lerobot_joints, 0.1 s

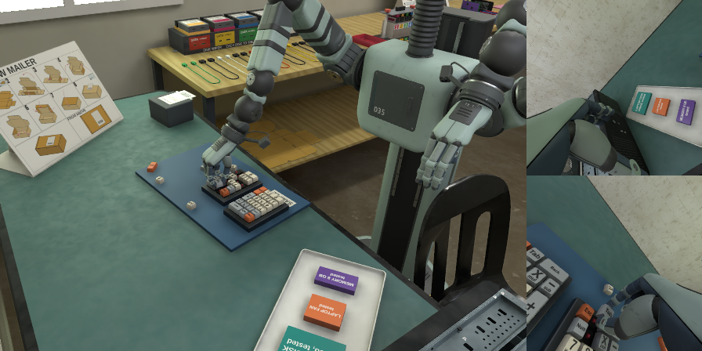R joints 140 9 10 115 20 11 5, 533 -223 68, 0 -1 -100, 98 -18 0, 7, tips 13 25 105, 13 52 106, 6 37 58, -8 34 51. L joints 168 52 49 115 74 -19 -33, 439 281 309, 0 0 -100, -100 0 0, 81, tips 13 10 103, 18 -89 104, 3 -89 105, -11 -90 102. Torso joints 594. Base. Camera 1069 532 686, -57 -62 -55, -74 67 2
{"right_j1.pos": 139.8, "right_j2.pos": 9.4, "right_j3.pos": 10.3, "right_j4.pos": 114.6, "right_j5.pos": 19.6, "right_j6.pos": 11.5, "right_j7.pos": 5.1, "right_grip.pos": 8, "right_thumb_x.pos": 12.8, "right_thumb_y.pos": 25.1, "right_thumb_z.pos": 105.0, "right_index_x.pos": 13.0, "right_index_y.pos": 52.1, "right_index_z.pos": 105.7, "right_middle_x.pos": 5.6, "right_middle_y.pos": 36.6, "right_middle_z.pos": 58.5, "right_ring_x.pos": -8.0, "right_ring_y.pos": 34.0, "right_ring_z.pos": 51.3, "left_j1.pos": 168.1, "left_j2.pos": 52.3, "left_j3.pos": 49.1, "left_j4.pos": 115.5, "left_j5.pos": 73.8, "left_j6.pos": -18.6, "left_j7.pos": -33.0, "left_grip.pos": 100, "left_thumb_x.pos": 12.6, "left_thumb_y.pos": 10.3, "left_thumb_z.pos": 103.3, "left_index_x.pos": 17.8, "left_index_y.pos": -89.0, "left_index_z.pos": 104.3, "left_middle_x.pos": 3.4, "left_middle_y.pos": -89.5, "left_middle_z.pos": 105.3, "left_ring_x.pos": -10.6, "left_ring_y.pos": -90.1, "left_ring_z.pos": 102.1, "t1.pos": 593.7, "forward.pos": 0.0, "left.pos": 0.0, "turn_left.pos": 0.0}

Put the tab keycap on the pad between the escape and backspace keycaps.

{"right_j1.pos": 140.4, "right_j2.pos": 14.5, "right_j3.pos": 8.5, "right_j4.pos": 115.6, "right_j5.pos": 13.1, "right_j6.pos": 12.5, "right_j7.pos": -9.0, "right_grip.pos": 0, "right_thumb_x.pos": 13.1, "right_thumb_y.pos": 32.2, "right_thumb_z.pos": 103.2, "right_index_x.pos": 13.9, "right_index_y.pos": 45.4, "right_index_z.pos": 103.8, "right_middle_x.pos": 5.6, "right_middle_y.pos": 36.5, "right_middle_z.pos": 58.4, "right_ring_x.pos": -8.0, "right_ring_y.pos": 34.0, "right_ring_z.pos": 51.2, "left_j1.pos": 168.1, "left_j2.pos": 52.3, "left_j3.pos": 49.0, "left_j4.pos": 115.4, "left_j5.pos": 73.8, "left_j6.pos": -18.6, "left_j7.pos": -33.1, "left_grip.pos": 100, "left_thumb_x.pos": 12.6, "left_thumb_y.pos": 10.3, "left_thumb_z.pos": 103.3, "left_index_x.pos": 17.8, "left_index_y.pos": -89.0, "left_index_z.pos": 104.3, "left_middle_x.pos": 3.4, "left_middle_y.pos": -89.5, "left_middle_z.pos": 105.3, "left_ring_x.pos": -10.6, "left_ring_y.pos": -90.1, "left_ring_z.pos": 102.1, "t1.pos": 593.4, "forward.pos": -0.1, "left.pos": -0.2, "turn_left.pos": 0.0}
